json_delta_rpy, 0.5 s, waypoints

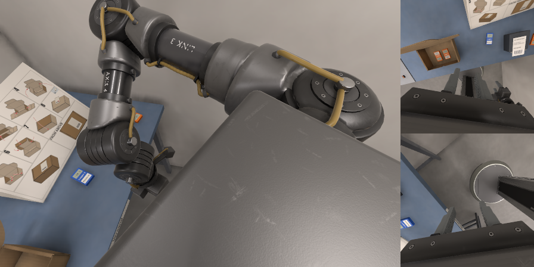R 305 -100 943, 0 0 -100, -99 -17 0, 55. L 494 161 1215, 1 0 -100, 1 -100 0, 34. Base. Head -52 57. Camera 88 -54 1528, 34 -42 -84, -78 -62 0

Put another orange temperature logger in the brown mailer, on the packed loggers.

{"right": {"position": {"x": 3.1, "y": 0.0, "z": -1.1}, "rotation": {"roll": 0.0, "pitch": 0.2, "yaw": 0.0}}, "left": {"position": {"x": 4.1, "y": 0.0, "z": -1.8}, "rotation": {"roll": 0.0, "pitch": 0.2, "yaw": 0.0}}, "base": {"forward": -25.7, "left": 0.0, "turn_left": 1.3}}
